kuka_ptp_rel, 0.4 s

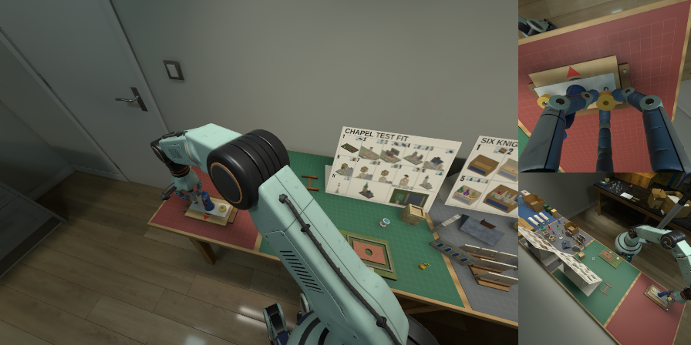R joints -32 42 67 -6 63 17, 509 327 81, -1 -1 -100, 96 29 -1, 23, tips 0 -18 146, 18 11 146, -17 10 147. Torso joints 230. Base. Camera 52 188 656, 66 -19 -73, -28 -96 0

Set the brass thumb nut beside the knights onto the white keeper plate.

PTP_REL {A1 0.03, A2 0.51, A3 -0.17, A4 -0.01, A5 -0.33, A6 0.01}
GRIP(8.3)
